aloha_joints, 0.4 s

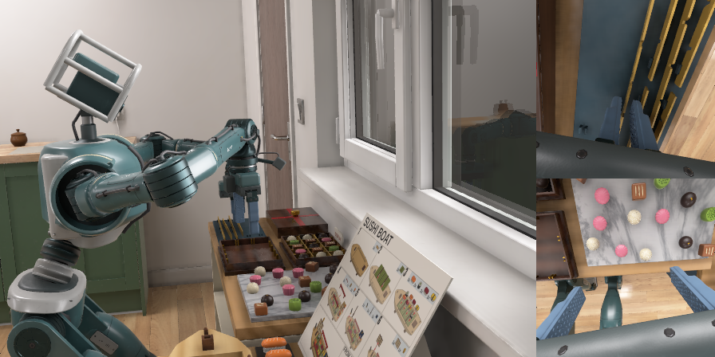R joints 110 56 -90 115 106 -100 51, 391 -228 164, 1 -1 -100, 17 -99 1, 110. L joints 93 72 -94 108 90 -88 -54, 420 356 38, 0 0 -100, -100 0 0, 13. Torso joints 276. Base. Camera 249 -1777 544, 12 98 -18, 99 -13 -5
[1.621, 1.252, -1.648, 1.889, 1.571, -1.536, -0.934, 0.12, 1.914, 0.975, -1.573, 2.016, 1.853, -1.742, 0.896, 1.00, 0.276, 0.000, 0.000, 0.000]

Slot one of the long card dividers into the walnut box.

[1.604, 1.250, -1.654, 1.888, 1.560, -1.516, -0.934, 0.07, 1.914, 0.976, -1.573, 2.016, 1.853, -1.742, 0.896, 1.00, 0.276, 0.000, 0.000, 0.000]
